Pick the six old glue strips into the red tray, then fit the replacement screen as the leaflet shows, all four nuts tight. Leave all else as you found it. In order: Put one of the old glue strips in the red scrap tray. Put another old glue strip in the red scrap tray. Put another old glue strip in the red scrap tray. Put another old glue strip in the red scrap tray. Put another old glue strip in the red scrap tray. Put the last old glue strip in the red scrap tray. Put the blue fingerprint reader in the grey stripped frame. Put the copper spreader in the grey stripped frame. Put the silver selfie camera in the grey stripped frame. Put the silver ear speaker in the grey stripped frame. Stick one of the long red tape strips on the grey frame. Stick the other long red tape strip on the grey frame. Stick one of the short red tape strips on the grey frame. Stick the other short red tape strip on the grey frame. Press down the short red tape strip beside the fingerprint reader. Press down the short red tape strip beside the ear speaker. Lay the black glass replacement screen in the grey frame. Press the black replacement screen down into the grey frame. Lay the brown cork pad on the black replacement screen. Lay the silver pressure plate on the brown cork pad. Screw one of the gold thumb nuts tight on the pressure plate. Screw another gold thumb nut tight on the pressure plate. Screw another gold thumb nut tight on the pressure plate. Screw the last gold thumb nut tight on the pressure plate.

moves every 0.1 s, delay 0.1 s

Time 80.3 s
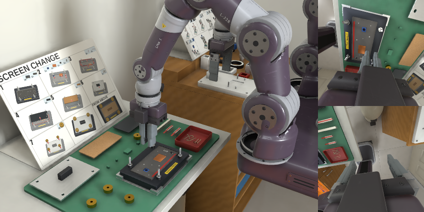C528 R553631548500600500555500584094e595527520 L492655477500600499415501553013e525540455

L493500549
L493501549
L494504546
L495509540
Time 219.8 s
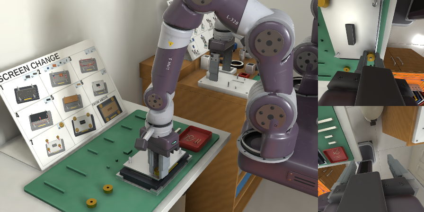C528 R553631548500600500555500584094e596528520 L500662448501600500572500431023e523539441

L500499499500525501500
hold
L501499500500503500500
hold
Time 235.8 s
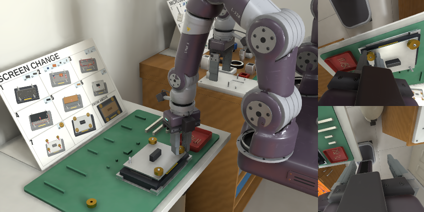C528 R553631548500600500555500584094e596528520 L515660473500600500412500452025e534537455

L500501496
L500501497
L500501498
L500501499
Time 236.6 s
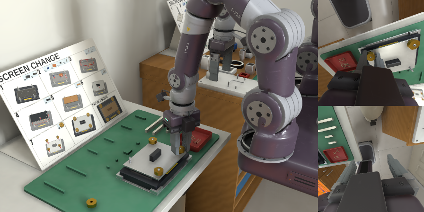C528 R553631548500600500554500584094e596528520 L515660473500600500412500452025e534537456

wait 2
L500501501
L500501503
hold
L501501503
L500499500500500500500
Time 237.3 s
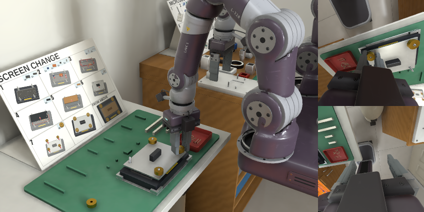C528 R553631548500600500555500584094e596528520 L515660473501600499412500452025e534538456

hold
hold
hold
hold
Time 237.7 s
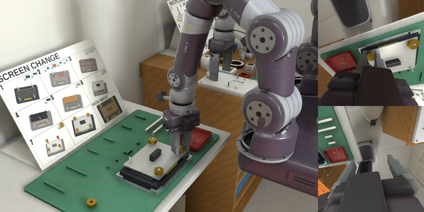C528 R553631548500600500555500584094e597528520 L515660473501600499412500452025e534538456

L500499501500524500492
L500499500500549500500
L500500500501556500500
L500500500501557499504
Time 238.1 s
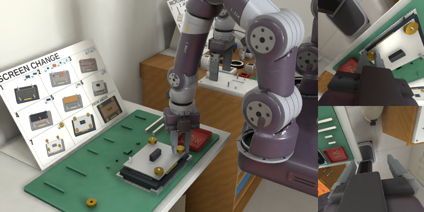C528 R553631548500600500555500584094e597528520 L515660473500600499400500497025e534538456

L500500500500557499500
L500500500500557499500
L500500500500556499500
L501500500500556499500
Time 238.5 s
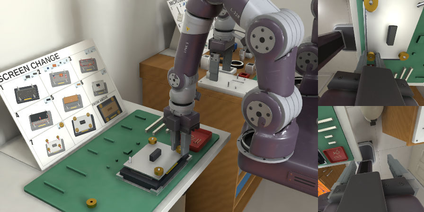C528 R553631548500600500555500584094e596528520 L515660473500600499434501575025e534537456

L501500500500557499500
L501500500500557499500
L501500500500556500500
L501500500500556500500
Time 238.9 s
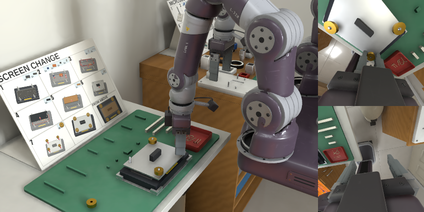C528 R553631548500600500555500584094e596528520 L515660473500600499515501599025e534537456

L501500500500557499500
L501500500500557499500
L501500500500556500500
L501500500500556500500
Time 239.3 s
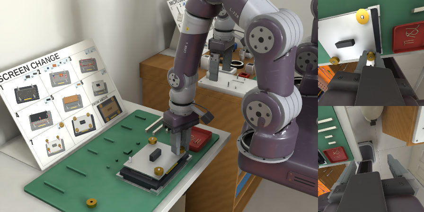C528 R553631548500600500555500584094e596528520 L515660473500600499586500552025e533537456

L501500500500557499500
L501500500500557499500
L500500500500557499500
L500500500500556499500
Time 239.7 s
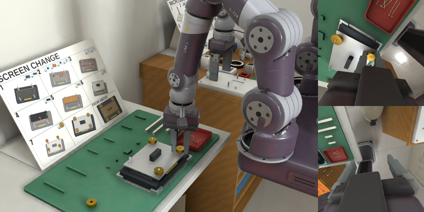C528 R553631548500600500555500584094e596528520 L515660473500600499594499467025e533537457

L500500500500556499500
L500500500500556499500
L500500500501557500500
L500500500501557500500
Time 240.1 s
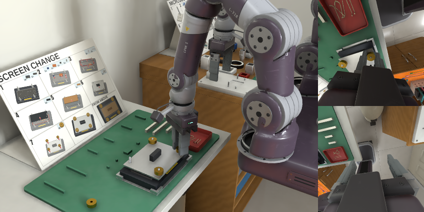C528 R553631548500600500555500584094e596528520 L515661473501600499536499407025e533537457

L500500500500556500500
L500500500500552500510
L500500500500533499506
L501500500500507499500
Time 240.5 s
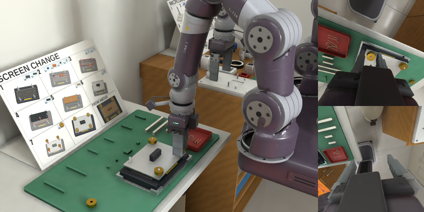C528 R553631548500600500555500584094e596528520 L515661473500600499458499409035e533537457

L501499500500477500500
L501499499500453501500
L501499499500444501500
L501500499500443501500
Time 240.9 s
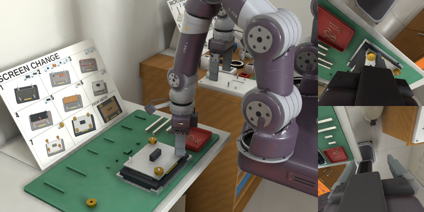C528 R553631548500600500555500584094e596528520 L515661473501600499501499400031e533537457

L500500499500443500500
L500499499500443500500
L500499500500443500500
L501499500500443501500
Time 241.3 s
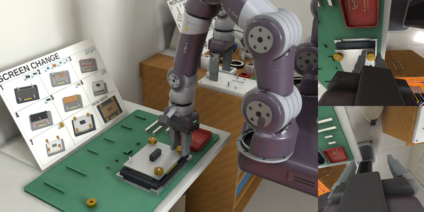C528 R553631548500600500555500584094e596528520 L515661473501600499578499437031e533537457

L501499499499443501500
L501500499500444500500
L501500500500443500500
L500499500500443500500
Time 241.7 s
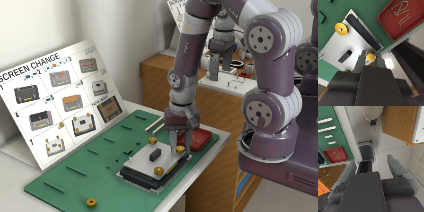C528 R553631548500600500555500584094e596528520 L515661473500600499598500520031e533537457

L500499499500443500500
L501499499500443500500
L501499500500443500500
L500500500500443501500
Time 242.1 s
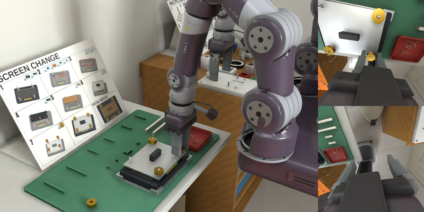C528 R553631548500600500555500584094e596528520 L515661473501600499547500588031e533537456

L500500499500443501500
L501499499500444500500
L501499499500443500500
L500499500500443500500
